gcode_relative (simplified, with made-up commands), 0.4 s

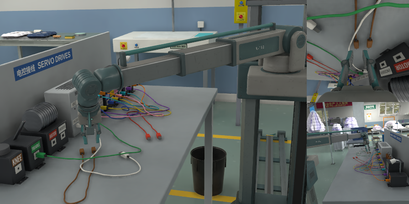R 631 -611 49, -33 -18 -93, 48 -88 0, 26. Base. Camera 1701 -56 537, -91 -28 -30, -28 96 -4

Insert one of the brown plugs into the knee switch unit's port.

G91 G1 X-3.8 Y-1.6 Z-18.9 A0.0 B-0.2 C-0.3 S26.1
